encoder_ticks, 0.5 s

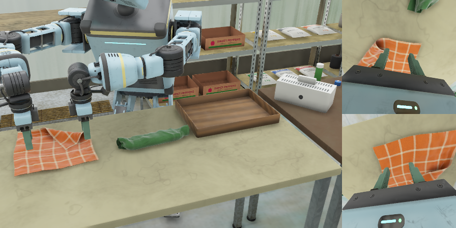R joints 127 29 -100 68 97 -85 -80, 641 -224 79, 1 0 -100, -89 -46 -1, 52. L joints 123 -1 -93 66 93 -88 4, 553 -59 77, 0 0 -100, 89 45 0, 52. Torso joints 352. Base. Camera 1598 380 757, -87 -12 -49, -13 99 0
3492,2378,909,2816,3155,1081,1139,52,3447,2033,994,2801,3103,1045,2098,52,352,0,0,2048

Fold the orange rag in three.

3492,2379,909,2816,3155,1081,1139,52,3447,2032,994,2800,3103,1045,2098,52,352,4,-15,2039
